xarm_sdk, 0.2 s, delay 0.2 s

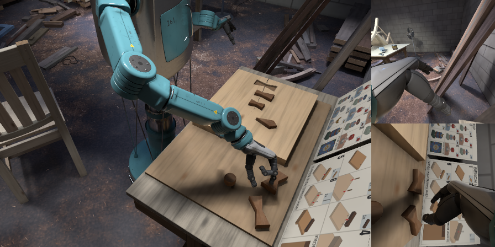R 620 -371 96, 36 -49 -80, 81 59 0, 23, tips 15 21 125, 16 73 125, 6 44 74. L 237 366 144, 55 32 -77, 37 -92 -12, 96, tips 15 12 123, 21 -106 124, 4 -106 125. Base. Camera 633 -878 793, -34 62 -70, 88 47 -1
right.set_servo_cartesian([619.6, -370.9, 96.2, 179.9, 37.3, 125.8])
right.set_gripper_position(202)
right.move_thumb(15.2, 20.5, 124.7)
right.move_index(15.5, 73.1, 124.9)
right.move_middle(6.2, 43.6, 74.2)
left.set_servo_cartesian([237.4, 365.8, 144.2, -170.9, -38.7, 16.2])
left.set_gripper_position(850)
left.move_thumb(15.1, 11.9, 123.1)
left.move_index(21.2, -105.6, 124.3)
left.move_middle(4.1, -106.2, 125.3)
base.move(0.0, 0.0, 0.0)

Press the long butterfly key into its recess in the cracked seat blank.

right.set_servo_cartesian([635.6, -425.1, 81.2, 179.9, 37.7, 120.2])
right.set_gripper_position(199)
right.move_thumb(15.2, 20.6, 124.7)
right.move_index(15.4, 73.1, 124.9)
right.move_middle(6.2, 43.6, 74.7)
left.set_servo_cartesian([237.4, 365.8, 144.3, -170.9, -38.7, 16.2])
base.move(0.0, -0.1, 0.0)
